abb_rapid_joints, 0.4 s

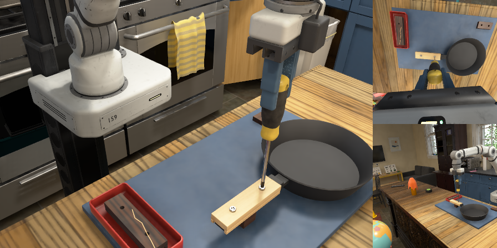R joints 9 33 60 0 87 166, 677 -99 244, 0 -1 -100, -9 100 -1, 31. Torso joints 487. Camera 896 -503 508, -57 59 -58, 72 70 0
MoveAbsJ [8.9,33.5,59.6,-0.4,86.6,165.8], vmax, fine, tool0;
g_MoveTo 31.2;
Set_torso [486.9];

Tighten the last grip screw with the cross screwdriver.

MoveAbsJ [9.1,33.9,58.7,-0.3,87.2,122.5], vmax, fine, tool0;
g_MoveTo 21.9;
